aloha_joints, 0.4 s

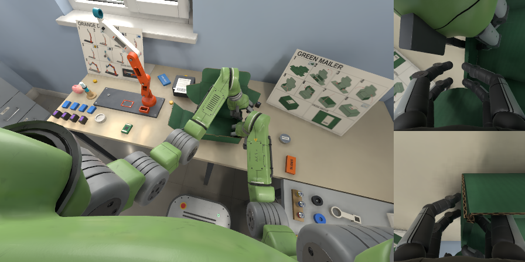R joints -12 -20 51 78 145 105 61, 522 -114 27, 37 4 -93, -12 99 0, 5, tips 19 -2 145, 18 19 143, -18 18 145, -18 -2 144. L joints -21 26 22 62 164 117 83, 585 -106 97, 9 -45 -89, -8 89 -46, 15, tips 18 11 143, 18 -20 147, -18 -20 147, -18 14 144. Torso joints 634. Base. Camera 91 16 724, 48 12 -87, 24 -97 0
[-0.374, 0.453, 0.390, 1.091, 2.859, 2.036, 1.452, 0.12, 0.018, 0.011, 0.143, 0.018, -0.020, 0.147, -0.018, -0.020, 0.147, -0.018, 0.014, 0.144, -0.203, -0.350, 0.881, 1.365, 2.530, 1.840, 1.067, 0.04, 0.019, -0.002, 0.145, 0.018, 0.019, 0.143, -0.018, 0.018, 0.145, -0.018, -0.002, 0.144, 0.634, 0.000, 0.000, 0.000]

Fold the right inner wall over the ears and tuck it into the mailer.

[-0.372, 0.460, 0.336, 1.094, 2.883, 1.991, 1.460, 0.30, 0.019, 0.035, 0.150, 0.018, -0.020, 0.147, -0.018, -0.021, 0.146, -0.018, 0.029, 0.149, -0.204, -0.341, 0.871, 1.349, 2.534, 1.837, 1.067, 0.00, 0.019, 0.002, 0.143, 0.018, 0.012, 0.141, -0.018, 0.012, 0.143, -0.018, 0.005, 0.141, 0.632, 0.000, 0.000, 0.000]
